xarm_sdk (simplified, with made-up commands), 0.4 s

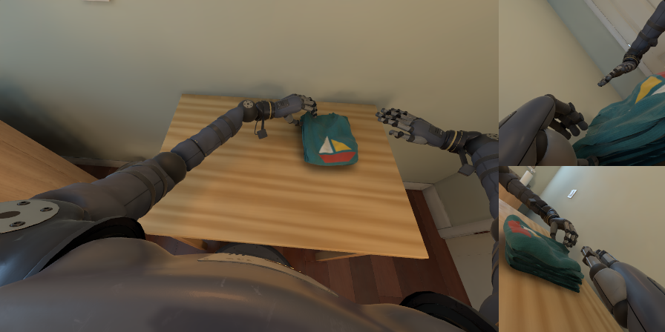R 604 -363 825, 21 55 -81, 28 76 59, 28, tips 55 104 74, 27 143 97, 4 150 106, -18 145 98, -40 123 85. L 627 -83 840, 26 -70 -67, -25 62 -74, 36, tips 15 -21 125, 21 -72 125, 4 -72 125, -12 -73 121, -28 -75 109. Camera 115 14 1342, 48 11 -87, 22 -98 0
right.set_servo_cartesian([603.6, -363.3, 824.6, 143.9, 0.0, 159.6])
right.set_gripper_position(247)
right.move_thumb(55.4, 103.7, 74.2)
right.move_index(26.6, 143.2, 97.0)
right.move_middle(4.5, 150.1, 106.3)
right.move_ring(-17.6, 145.0, 97.8)
right.move_little(-40.2, 122.6, 85.3)
left.set_servo_cartesian([626.6, -83.0, 839.6, -131.9, -0.6, -159.0])
left.set_gripper_position(321)
left.move_thumb(15.0, -21.1, 124.6)
left.move_index(20.9, -72.4, 125.1)
left.move_middle(3.9, -72.2, 125.1)
left.move_ring(-12.0, -73.3, 121.5)
left.move_little(-27.8, -75.3, 109.2)

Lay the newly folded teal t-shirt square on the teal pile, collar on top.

right.set_gripper_position(248)
right.move_thumb(55.6, 103.9, 74.4)
right.move_index(26.7, 142.6, 97.6)
right.move_middle(4.5, 153.1, 102.2)
right.move_ring(-18.0, 144.9, 97.4)
right.move_little(-40.2, 122.5, 85.4)
left.set_servo_cartesian([626.0, -78.8, 839.3, -131.9, -0.6, -158.9])
left.set_gripper_position(315)
left.move_thumb(15.0, -22.1, 123.6)
left.move_index(20.9, -72.2, 125.0)
left.move_middle(3.9, -71.5, 125.1)
left.move_ring(-12.0, -73.2, 121.5)
left.move_little(-27.7, -75.2, 109.2)
